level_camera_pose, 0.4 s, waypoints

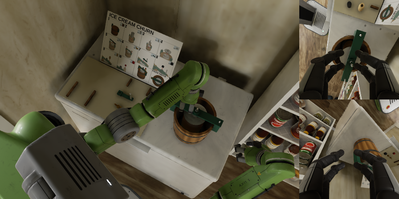R 375 1094 304, -9 89 45, -98 0 -20, 22, tips 18 -19 147, 18 19 147, -18 19 147, -18 -19 147. L 157 1080 495, 1 100 1, 24 -1 97, 25, tips 19 21 146, 18 -20 146, -18 -20 146, -18 21 147. Base. Camera 1370, 0 90 43, 100 0 0
R594773326491589545402500480022t500500500i500500500m500500500r500500500 L539770374501600501524499597025t500500500i500500500m500500500r500500500 B500500500

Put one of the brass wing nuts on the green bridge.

R593773326491589545402500480022 L520775376500600500462500593017t500497500i500502500m500502500r500498500
